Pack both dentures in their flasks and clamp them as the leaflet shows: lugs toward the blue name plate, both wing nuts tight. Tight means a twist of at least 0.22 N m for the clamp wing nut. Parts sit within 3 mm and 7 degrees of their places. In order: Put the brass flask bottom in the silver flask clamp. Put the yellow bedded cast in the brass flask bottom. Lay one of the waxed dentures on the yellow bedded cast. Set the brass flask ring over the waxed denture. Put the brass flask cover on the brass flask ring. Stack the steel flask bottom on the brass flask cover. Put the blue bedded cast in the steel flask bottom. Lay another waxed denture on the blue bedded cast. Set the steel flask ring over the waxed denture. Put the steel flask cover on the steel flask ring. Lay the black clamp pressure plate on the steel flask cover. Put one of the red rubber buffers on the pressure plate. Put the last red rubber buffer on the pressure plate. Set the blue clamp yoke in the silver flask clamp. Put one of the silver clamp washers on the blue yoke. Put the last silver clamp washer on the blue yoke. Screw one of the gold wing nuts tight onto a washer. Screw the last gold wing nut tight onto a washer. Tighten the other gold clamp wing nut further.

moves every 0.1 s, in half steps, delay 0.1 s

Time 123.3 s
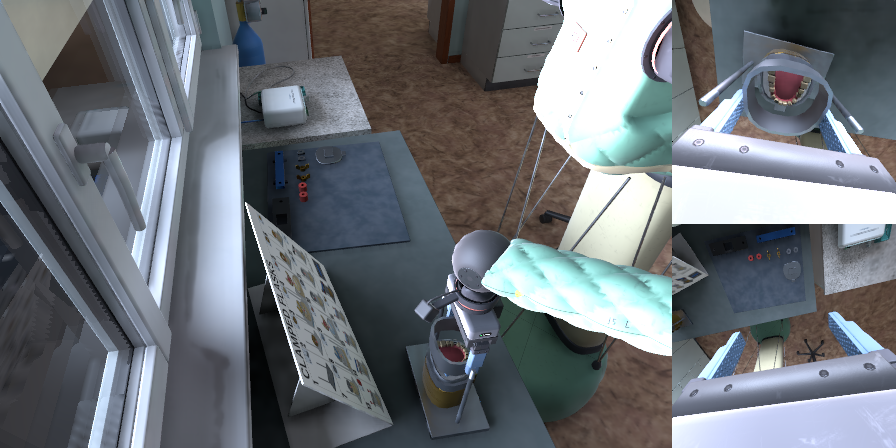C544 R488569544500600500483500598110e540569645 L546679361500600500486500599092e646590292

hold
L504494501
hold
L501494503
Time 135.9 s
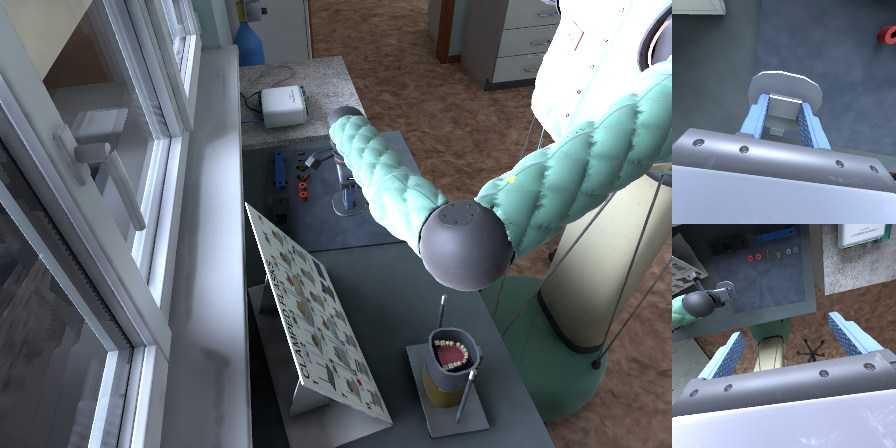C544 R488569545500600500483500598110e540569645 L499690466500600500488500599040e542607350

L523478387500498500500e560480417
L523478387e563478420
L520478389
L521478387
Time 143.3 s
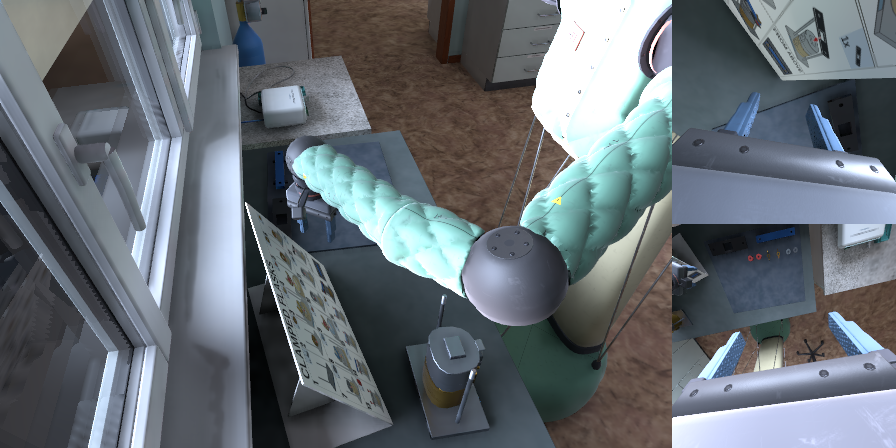C544 R488569545500600500483500598110e540569646 L476691446502600500409501542062e546606345

L438524591499462502500
L438524591499460502500
L437524593499460502500
L439526587499462502500e452532613
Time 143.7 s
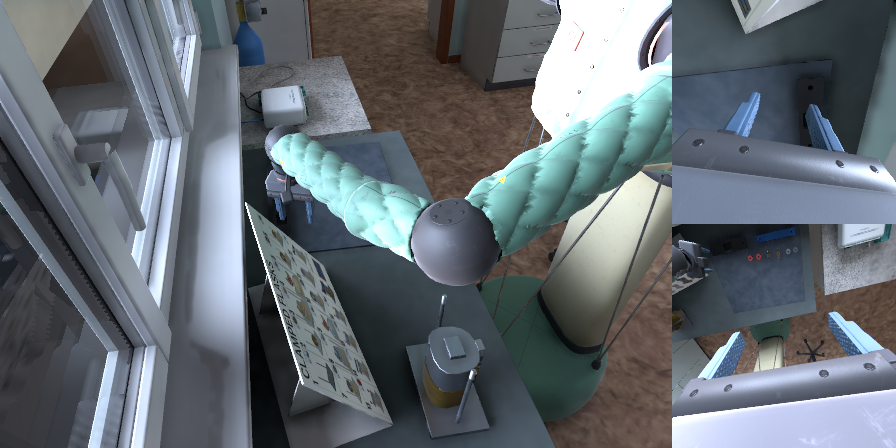C544 R488569545500600500483500598110e540569646 L464696463501600500402501518062e537611360

L442534586499462502500e457532616
L452538568501466503500e469534599
L472540539501476503500
L489530515499484504500
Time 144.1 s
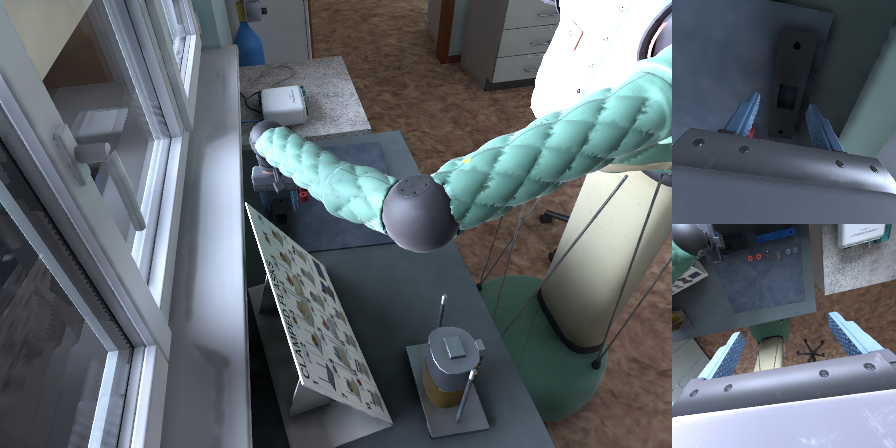C544 R488569545500600500483500598110e540568645 L452705480501600500400501492062e528618382

L499514502
hold
hold
hold
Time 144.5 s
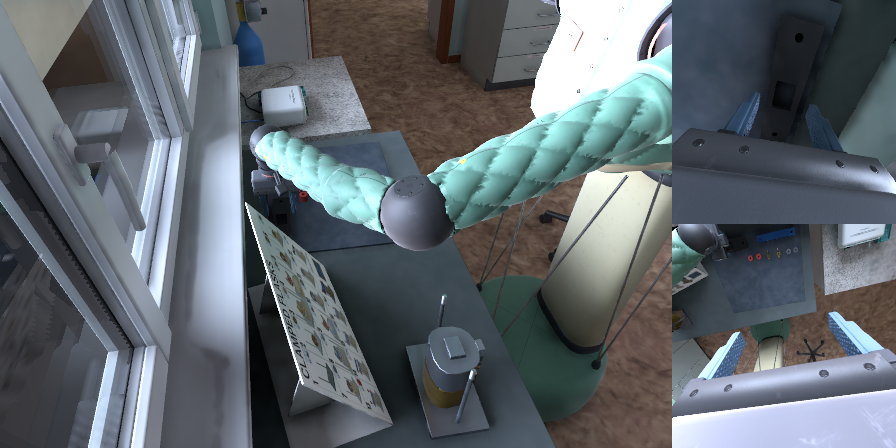C544 R488569544500600500483500598110e540568645 L452707480500600500401500488062e528620384

hold
hold
L502498494
hold
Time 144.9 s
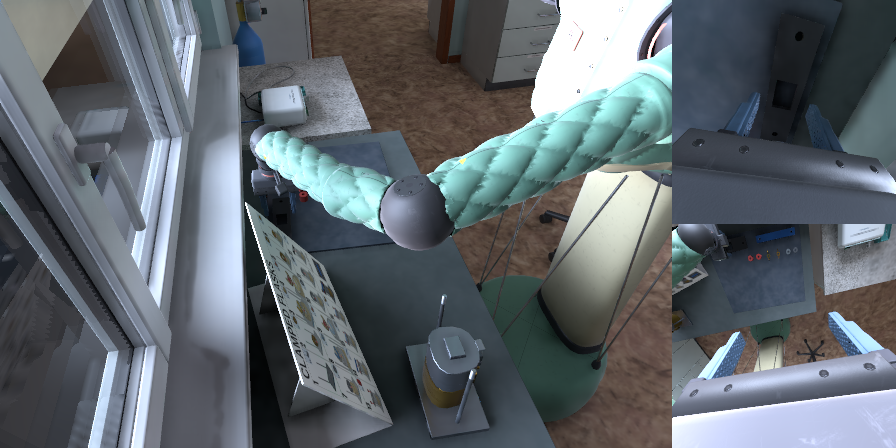C544 R488569545500600500483500598110e540568645 L452707480500600499401500488062e528620384

hold
hold
hold
L503514499
L503530499
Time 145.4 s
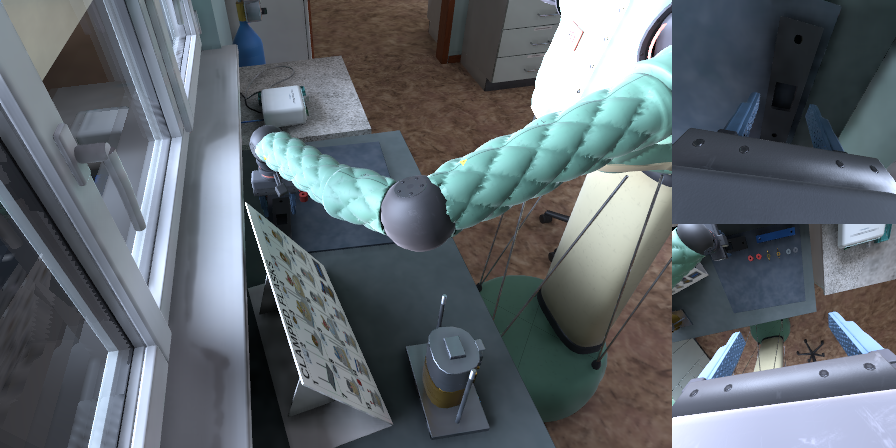C544 R488569545500600500483500598110e540568645 L452707480500600500401500488062e528620384

L503536497
L501524496
L503512499
hold
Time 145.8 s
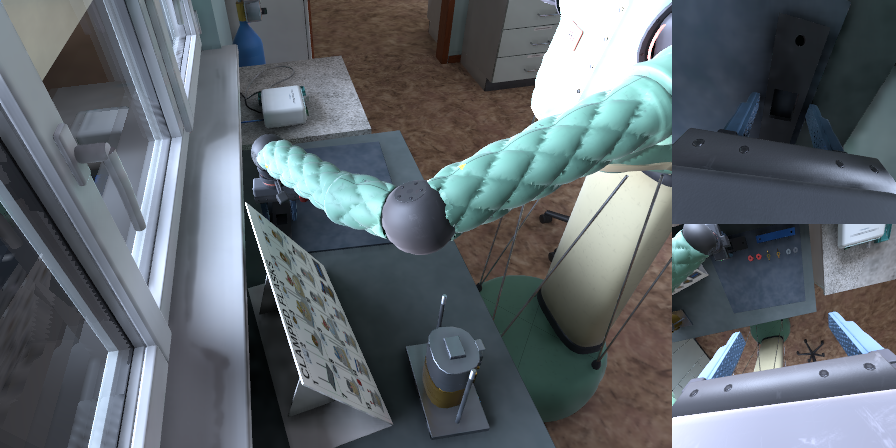C544 R488569545500600500483500598110e540568645 L452714480500600499401500489062e529624385

hold
hold
L503498499502500501460
L503498499502500501460
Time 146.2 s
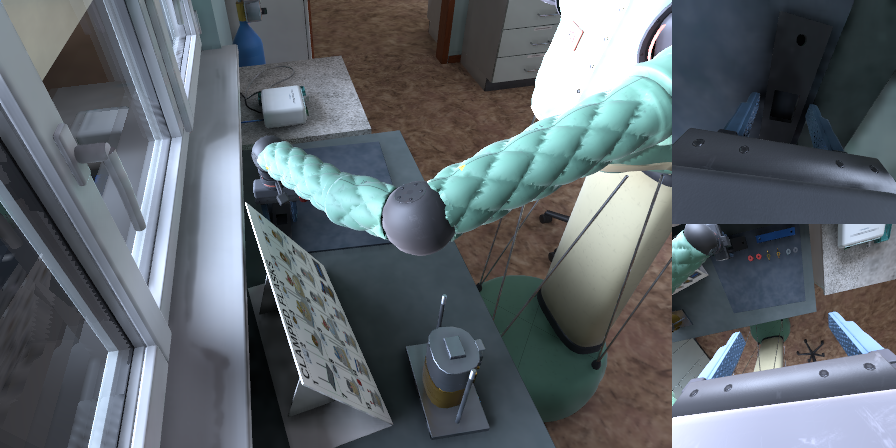C544 R488569545500600500483500598110e540568645 L452714480500600500401500489061e529624385

L503498499500500500460
L503496499500500500490
L503496499500500500490
L503496499500500500490
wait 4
L506466494
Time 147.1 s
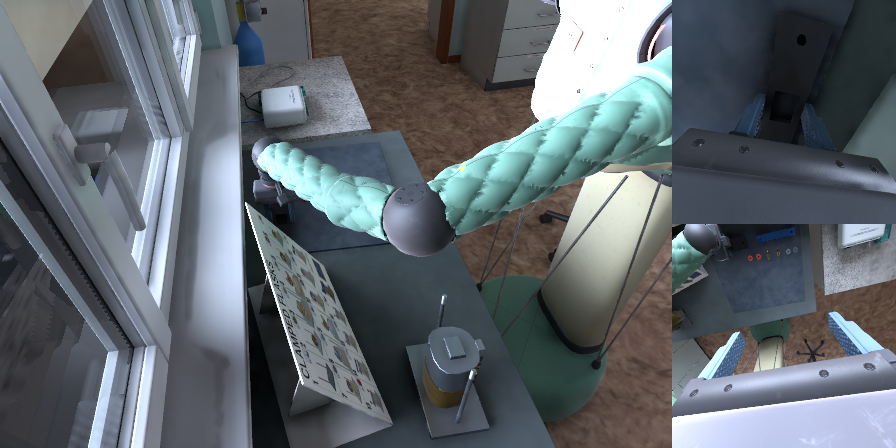C544 R488569545500600500483500598110e540568645 L452714480500600500401500489048e529624384

L515436486e496474486
L535416472e503460459
L558420454e515464437
L573430438e526472422
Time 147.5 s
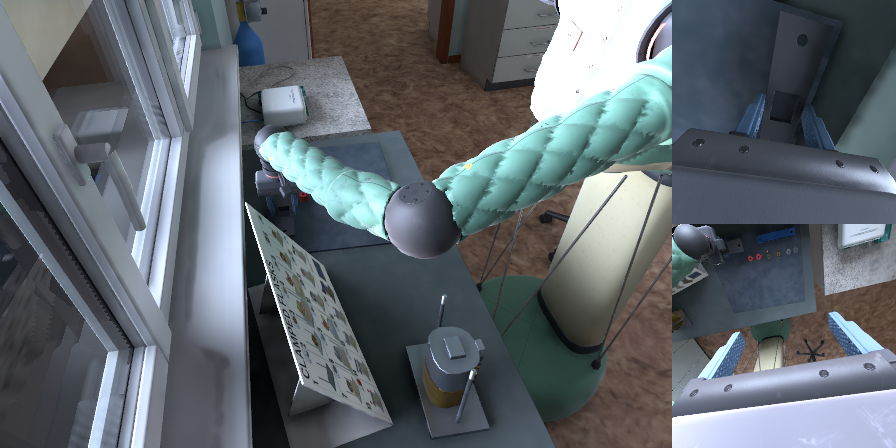C544 R488569545500600500483500598110e540568645 L456703476499600500401499488048e530619378

L580442432e534478417
L582450431e537480420
L585452429e541480421
L584454431e545480422
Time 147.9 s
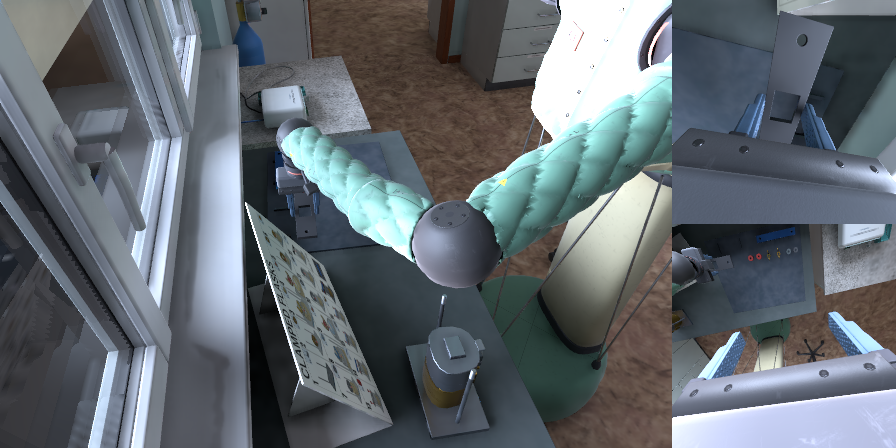C544 R488569545500600500483500598110e540568645 L475691461499600500401499488048e540611355

L584452431e549480424
L585450429501498498500e549476428
L585450429
L584454431
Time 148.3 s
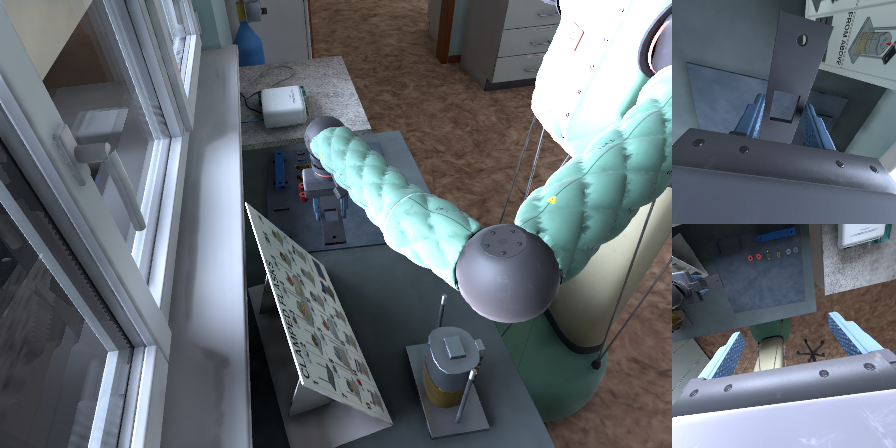C544 R488569545500600500483500598110e540569646 L491682447500600500401500488048e552605338

L585452429
L583452429
L582452431
L585452429498498499500e572472437
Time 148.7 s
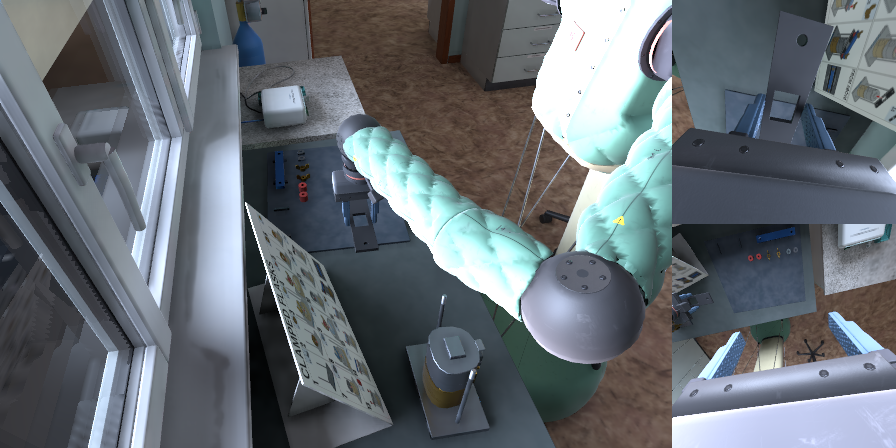C544 R488569545500600500483500598110e540569646 L508674433500600501401500488048e567601322

L584454431e575470439
L583456429e584476439
L579458423e591480442
L571462414e603480439
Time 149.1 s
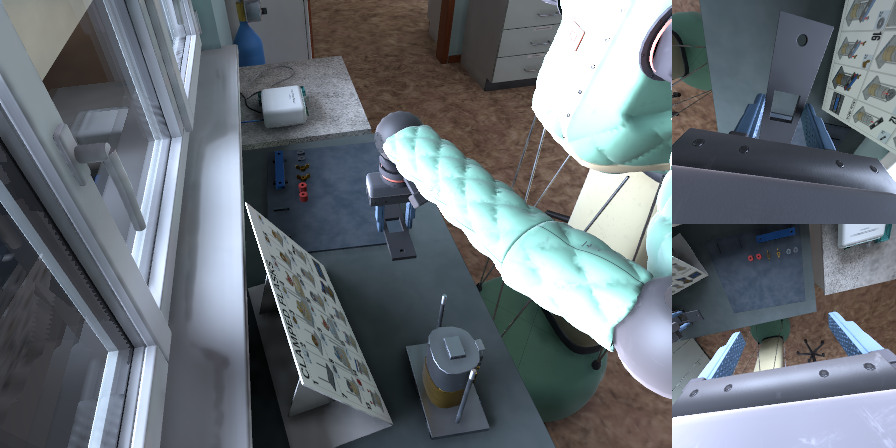C544 R488569545500600500483500598110e540569646 L525665419500600500401500487048e586595309

L563468407e610480442
L555474400e615480448
L544480394500498500500
L534486393
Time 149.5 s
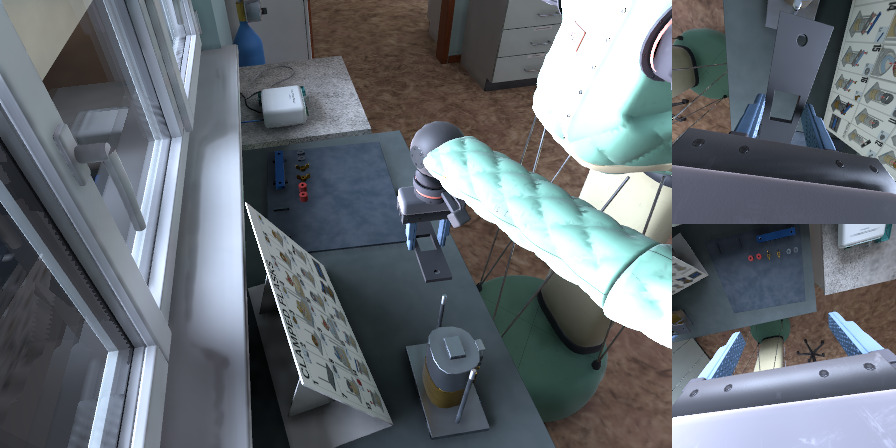C544 R488569544500600500483500598110e540569646 L536661399500600500401500487048e610591298

L525490386
L520494389
L518496390
L517500394
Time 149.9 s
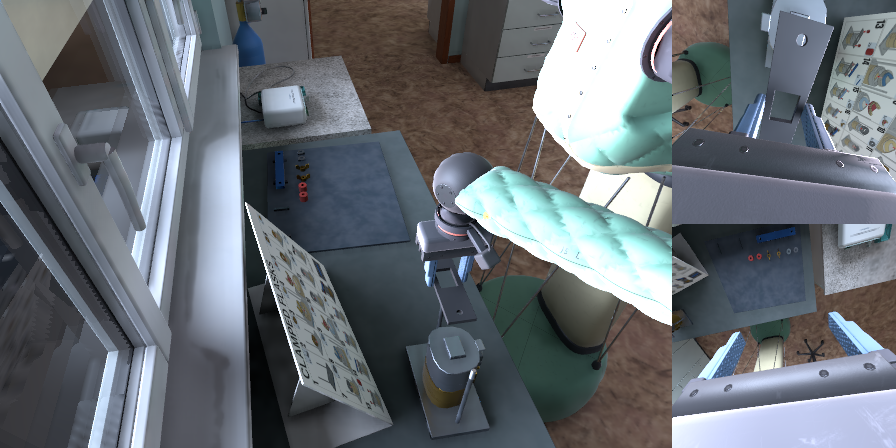C544 R488569544500600500483500598110e540569645 L541660376500600500401500486048e635590293

L516506402e570488492
L513518430
L506524464
L503518486
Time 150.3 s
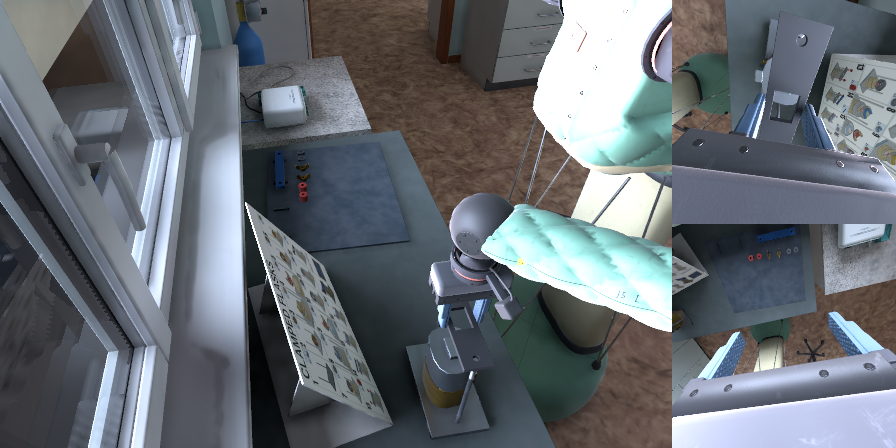C544 R489569544500600500483500598110e540569645 L543664361500600500401500486048e647588292

hold
hold
hold
hold
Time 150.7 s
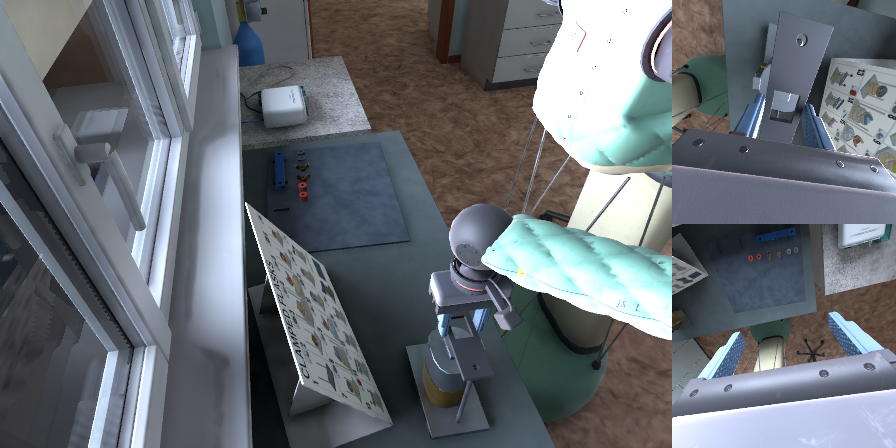C544 R488569544500600500483500598110e540569645 L543665360500600500401500486048e648588292

hold
L503494505
L502494507
hold
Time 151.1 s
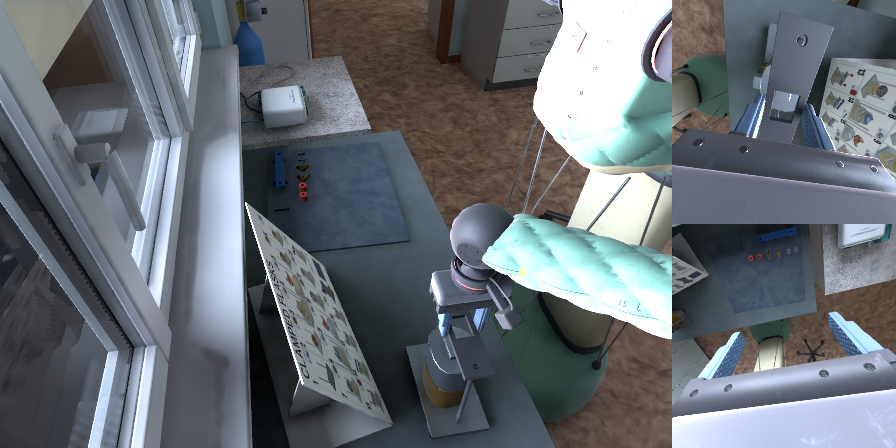C544 R488569544500600500483500598110e540569645 L543665361500600500401500486048e647588292

hold
hold
L501496503500498500500
L501498503
L501504503
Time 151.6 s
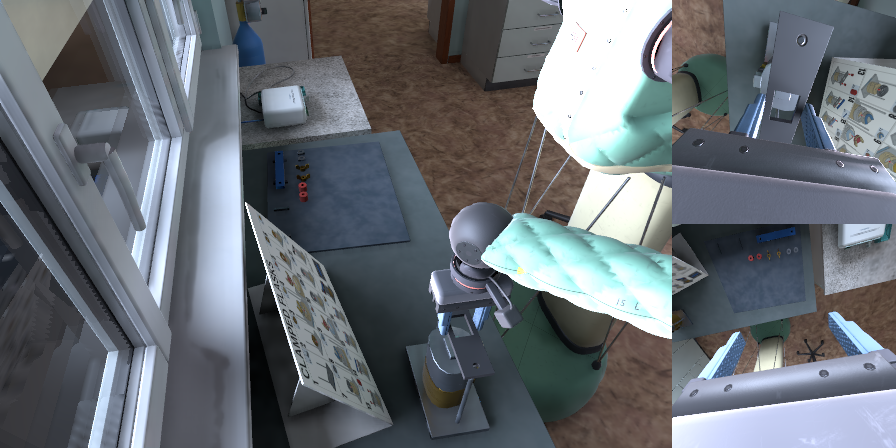C544 R488569544500600500483500598110e540569645 L543666361500600500401500485048e647589292

L503508503
L503506503
L501502503
hold
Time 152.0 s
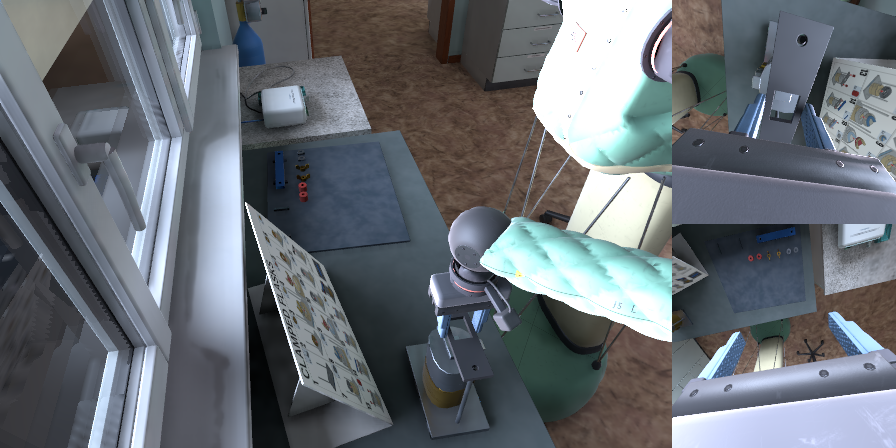C544 R488569544500600500483500598110e540569645 L543668361500600500401500485048e646589292

hold
hold
L502504501
L502514501
L504518501
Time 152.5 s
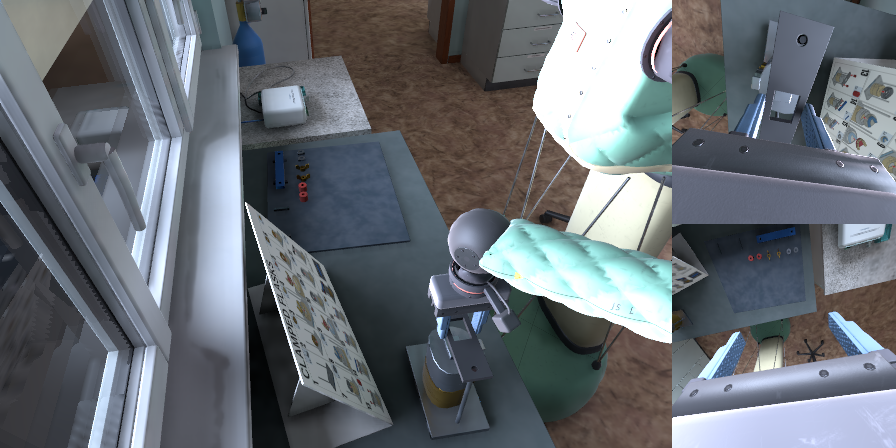C544 R488569544500600500483500598110e540569645 L543670361500600500401500485048e646590292

L503514503
L503508503
L503504503
hold
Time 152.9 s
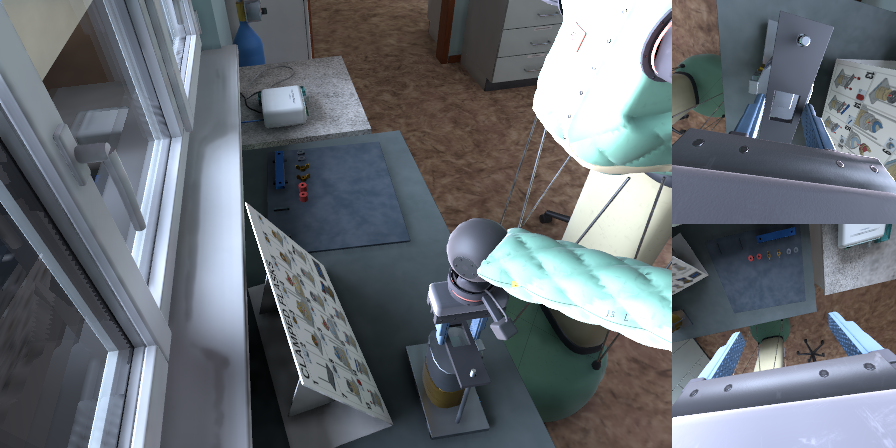C544 R488569544500600500483500598110e540569645 L543673361500600500401500485048e646590292

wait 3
L502500501
hold
L502498501500502500500
L502496501500504500500
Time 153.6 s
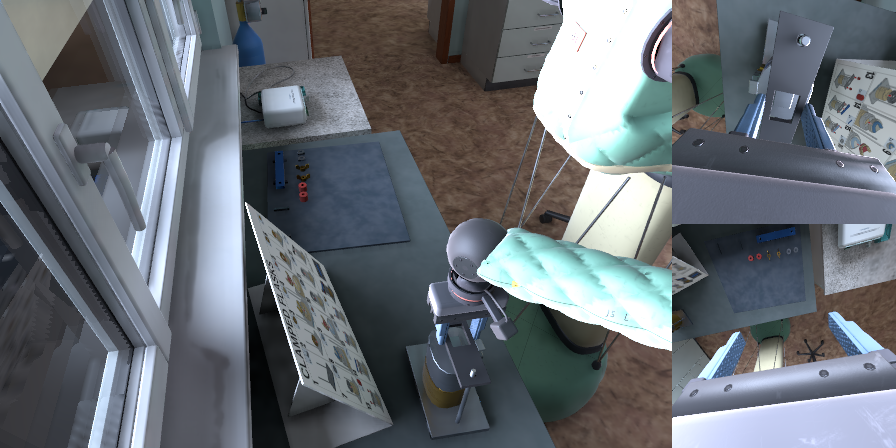C544 R488569544500600500483500598110e540569645 L543673361500600500401500485048e646590292

L504496501500506500500
L504496501
L503496503498504499500
L505496504
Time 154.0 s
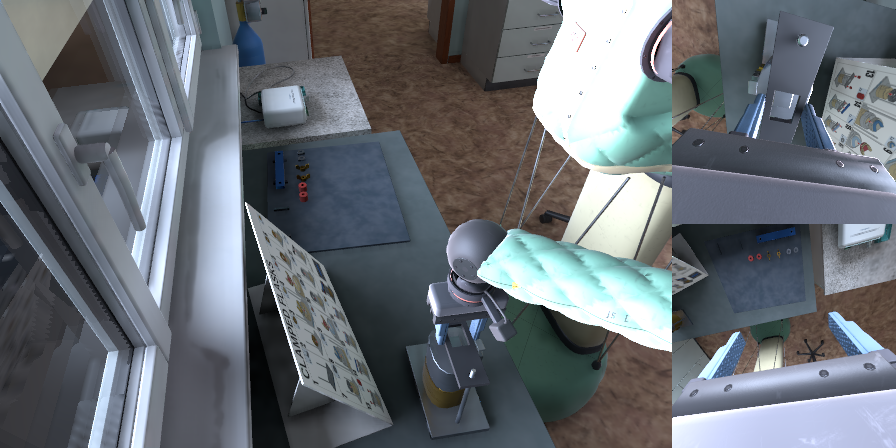C544 R488569544500600500483500598110e540569645 L543673361500600501401500487048e646590292

L508496503
L506498502498502499500
L502498501499498497500
L500498500499492497500
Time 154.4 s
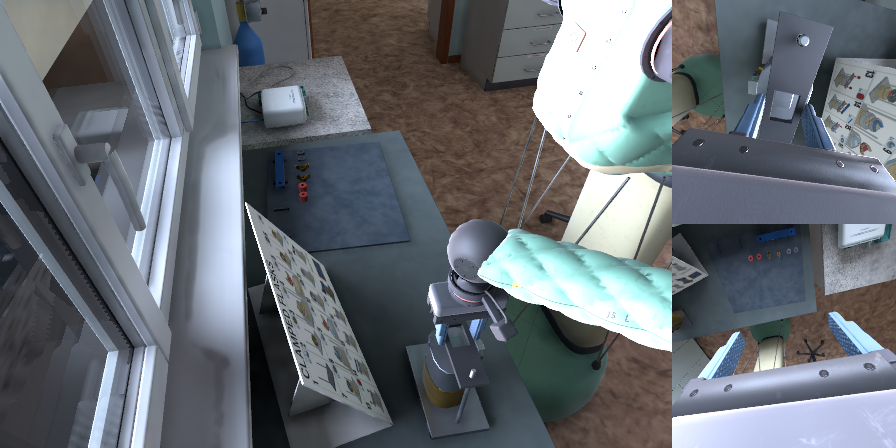C544 R488569544500600500483500598110e540569645 L543673361499600500401500486048e646590292

L499498502498488499500
L501498503
L501500503502494501500
L501500503504500499500
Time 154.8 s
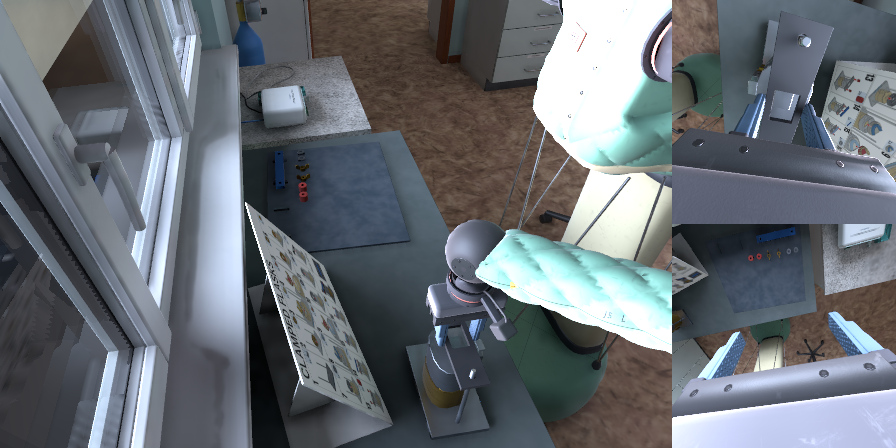C544 R488569544500600500483500598110e540569645 L543674361500600500401500484048e645591292

L501498503503504499500
L503496503502508501500
L503496503504508501500
L503498503504506499500
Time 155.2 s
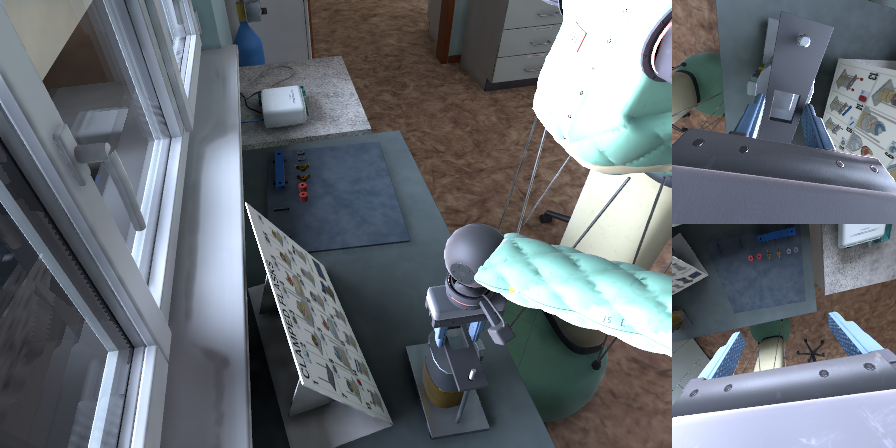C544 R488569544500600500483500598110e540569645 L543675361501600502401501486048e645591292

hold
L503498505503502499500
L501498504504500499500
L501498504504498499500
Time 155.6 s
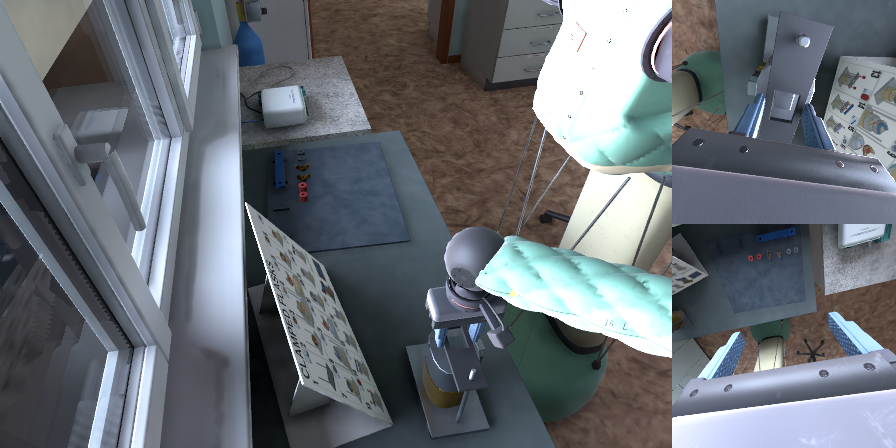C544 R488569544500600500483500598110e540569645 L543675361501600504401502487048e646591292

L503498505
L503498505502498501500
hold
L501496503504500499500
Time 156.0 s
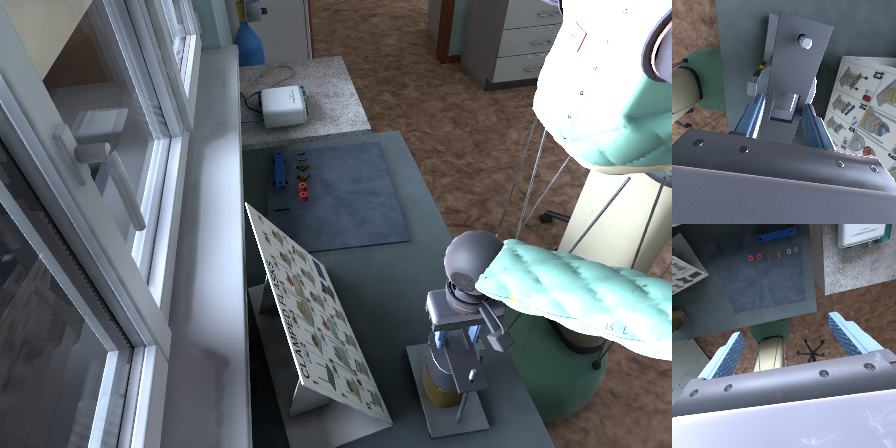C544 R488569544500600500483500598110e540569645 L543676361501600506401502485048e646591292

L501498503503502499500
hold
L501496503500502500500
L501496503503502499500
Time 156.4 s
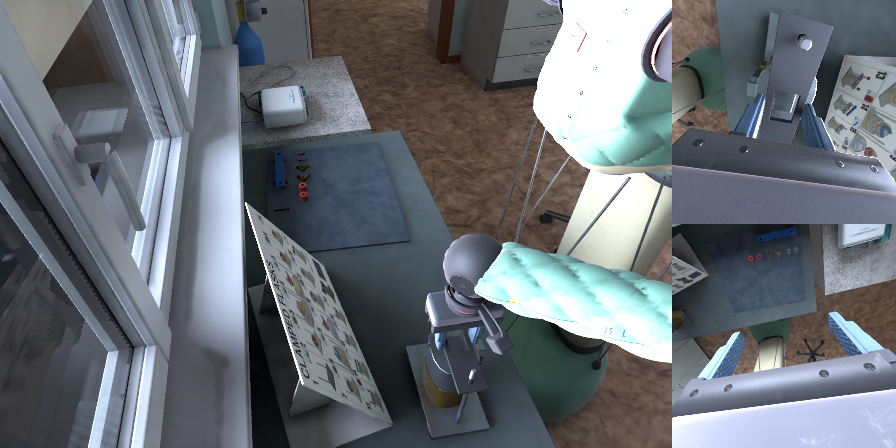C544 R488569544500600500483500598110e540569645 L543676361502600507401503486048e646591292

L503498503503502499500
L503498505503502499500
hold
L503498505504502499500
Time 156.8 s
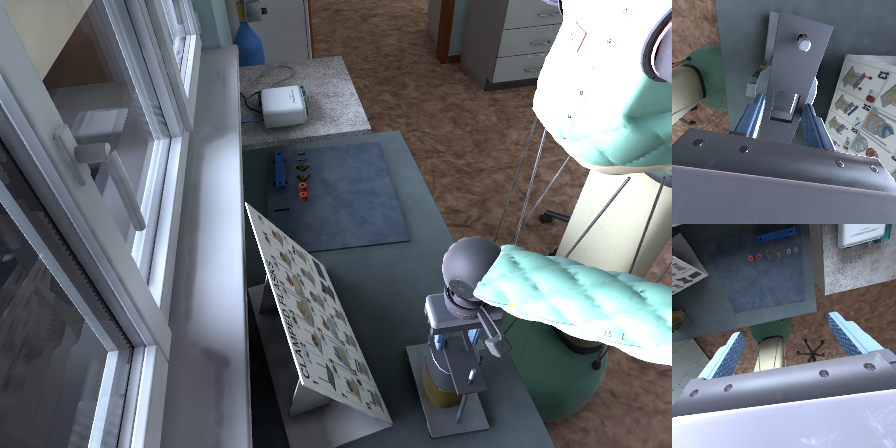C544 R488569544500600500483500598110e540569645 L543677361503600509401504487048e646591292

hold
L503498505
L503498503503500499500
L503500503
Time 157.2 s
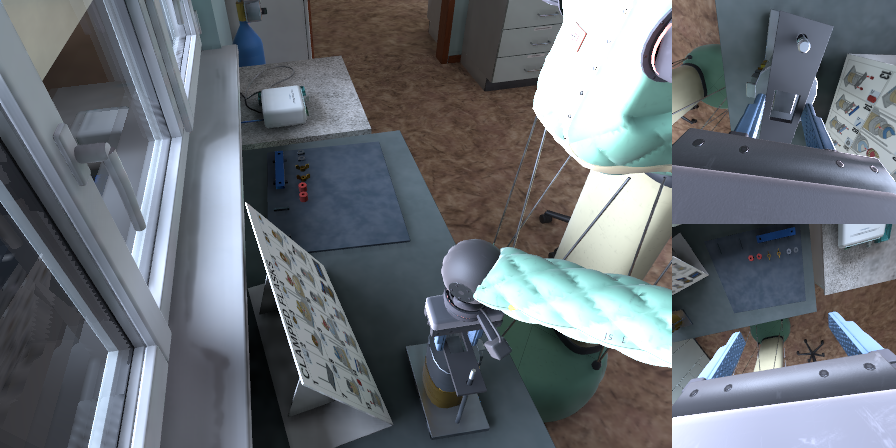C544 R488569544500600500483500598110e540569645 L543677361503599510401505487048e646591292

L503498503
hold
hold
L501496503
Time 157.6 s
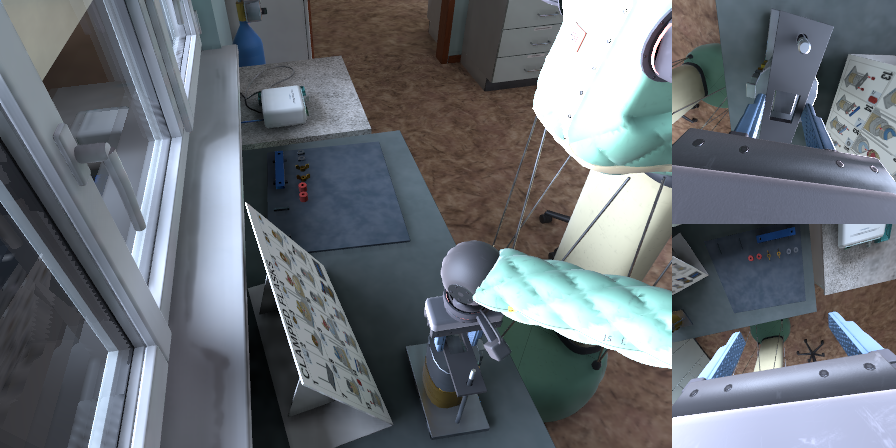C544 R488569544500600500483500598110e540569645 L543678361504599511401505487048e646591292

L501498503
hold
L501500503
L501498503503500499500
hold
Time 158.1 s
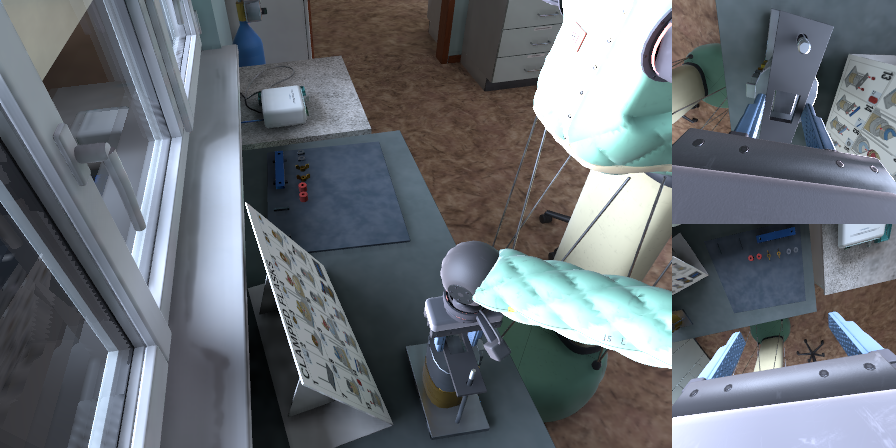C544 R488569544500600500483500598110e540569645 L543678361504599511401505487048e646591292

hold
L503496503503502499500
L503498503
hold
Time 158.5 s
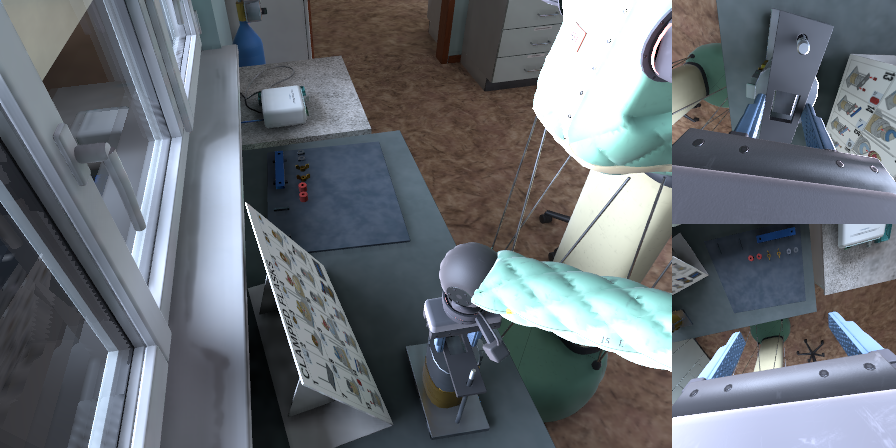C544 R488569544500600500483500598110e540569645 L543678361505599511401506487048e645591292

L503500503
L503498503503502499500
hold
hold
L503496503501500498500
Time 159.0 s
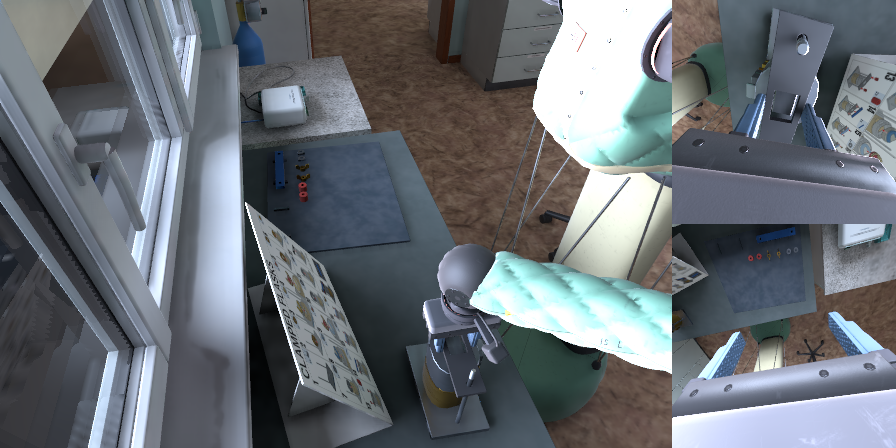C544 R488569544500600500483500598110e540569645 L543678361506599512401507487048e645592292

hold
L501494503500500500500
hold
hold
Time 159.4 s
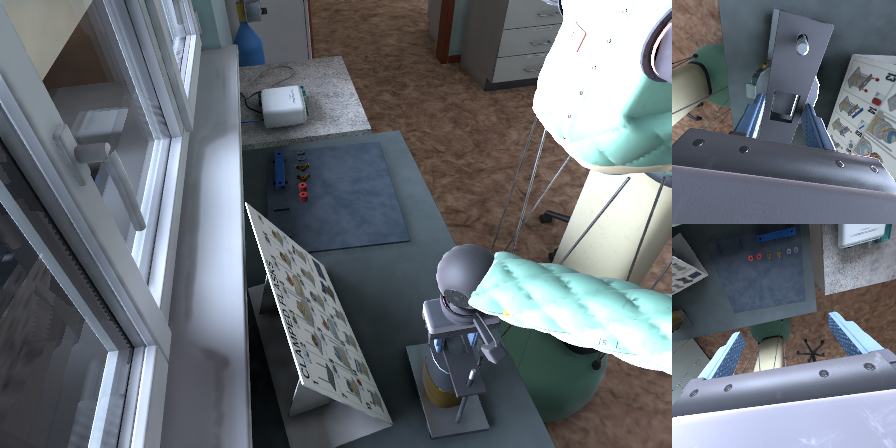C544 R488569544500600500483500598110e540569645 L543678361506599512401508487048e645592292

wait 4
L501496503
L501498503
hold
L503498503
hold
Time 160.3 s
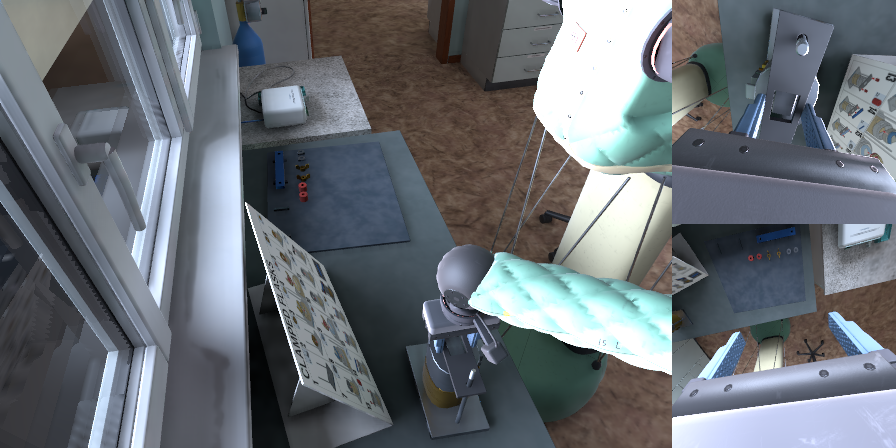C544 R488569544500600500483500598110e540569645 L543679361506599512401508487048e645592292

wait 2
L503496503
hold
L503498503
hold
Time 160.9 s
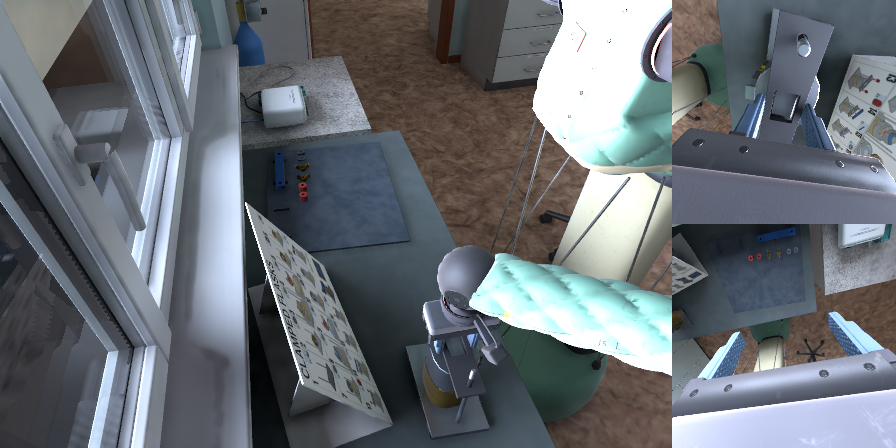C544 R488569544500600500483500598110e540569645 L543680361506599512401508487048e645592292

hold
hold
L501496503
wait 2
L503496503
hold
L503496503
hold
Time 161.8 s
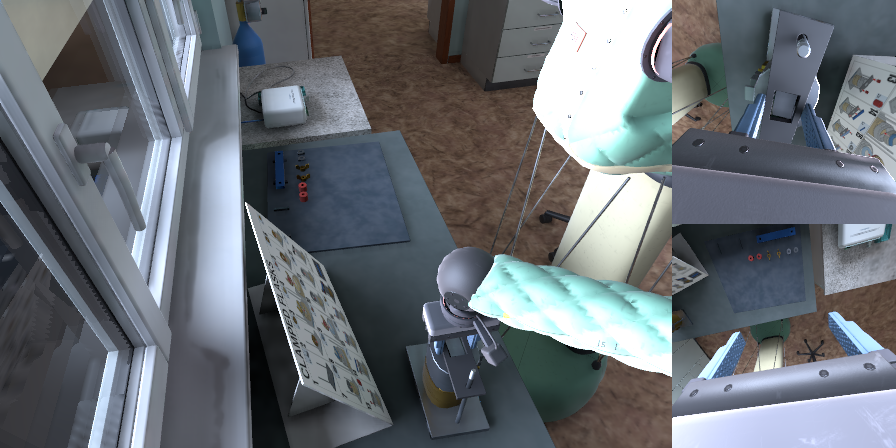C544 R488569544500600500483500598110e540569645 L543680361506599512401507487048e645592292

L503496503
hold
L503498503
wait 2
L503498503500498500500
L501498503
L501496503503496499500
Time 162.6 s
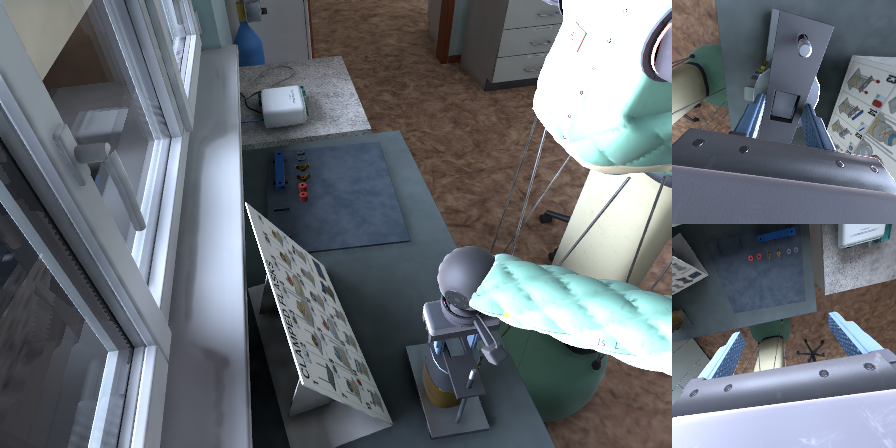C544 R488569544500600500483500598110e540569645 L543680361505599511401507486048e645592292

hold
hold
L503498503500500500500
hold
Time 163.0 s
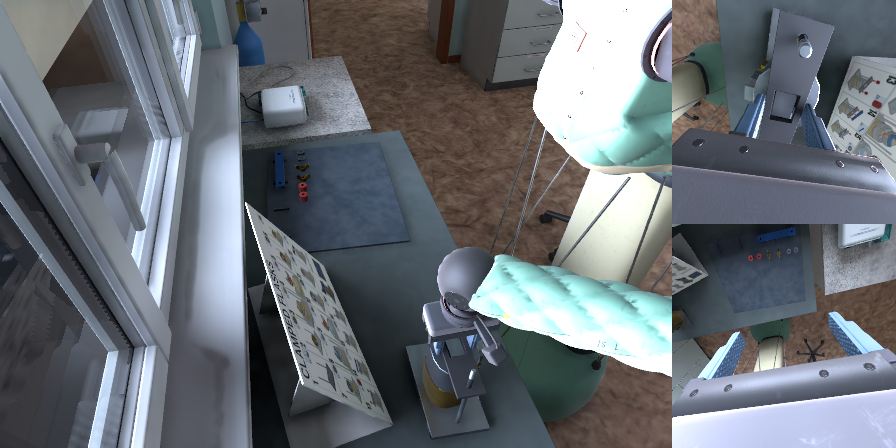C544 R488569544500600500483500598110e540569645 L543680361505599511401507486048e645592292

L504496501
L501496503
hold
L501498503503502499500
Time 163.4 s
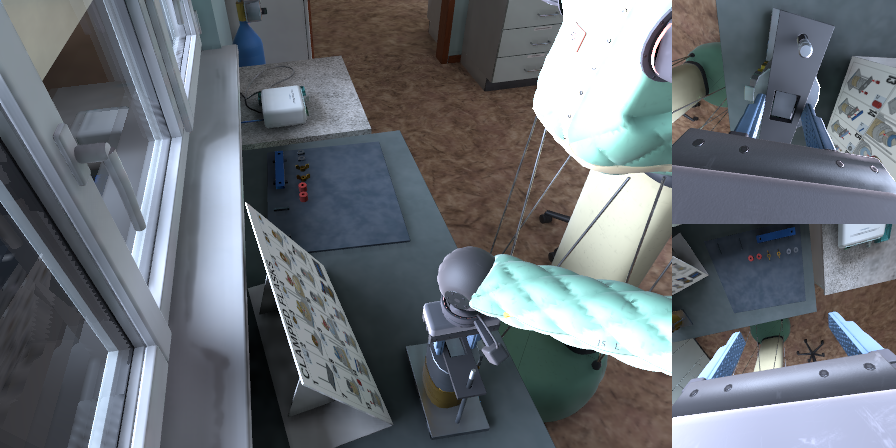C544 R488569544500600500483500598110e540569645 L543680361506599511401507485048e645592292

hold
L501496503
hold
L499496502
L499498502
